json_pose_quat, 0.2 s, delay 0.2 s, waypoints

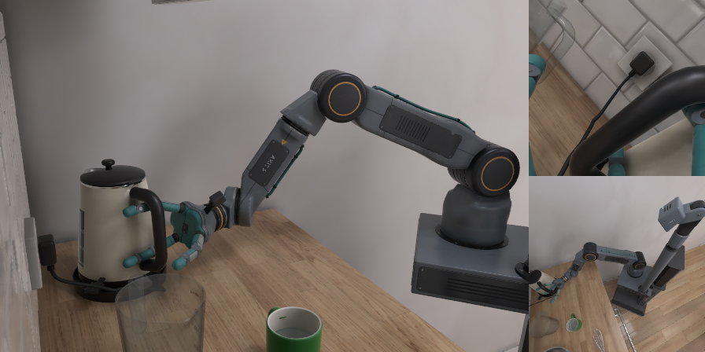R 629 512 129, 30 95 4, 93 -30 21, 124, tips 0 -79 147, 37 49 151, -61 35 150. Camera 189 1173 497, 31 -90 -30, -94 -33 2
{"arm": {"position": [0.629, 0.512, 0.129], "rotation": [0.361, -0.512, -0.469, -0.622], "gripper": 0.124, "thumb": [0.000, -0.079, 0.147], "index": [0.037, 0.049, 0.151], "middle": [-0.061, 0.035, 0.150]}}

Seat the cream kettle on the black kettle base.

{"arm": {"position": [0.629, 0.513, 0.125], "rotation": [0.351, -0.506, -0.482, -0.623], "gripper": 0.142, "thumb": [0.000, -0.078, 0.146], "index": [0.109, 0.039, 0.122], "middle": [-0.106, 0.045, 0.123]}}
